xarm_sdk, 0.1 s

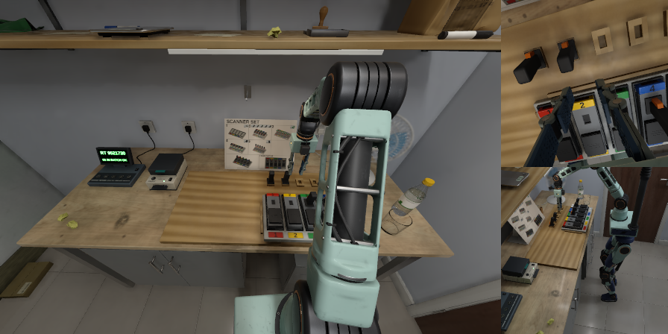R 561 -112 173, 0 0 -100, -8 -100 0, 38. Base. Camera 4 130 703, 74 -4 -67, -5 -100 0
arm.set_servo_cartesian([561.0, -112.5, 172.8, -179.8, 0.1, -4.3])
arm.set_gripper_position(232)
base.move(0.0, 0.0, 0.0)

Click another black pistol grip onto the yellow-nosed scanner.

arm.set_servo_cartesian([597.8, -98.5, 157.8, -179.7, -0.4, -4.3])
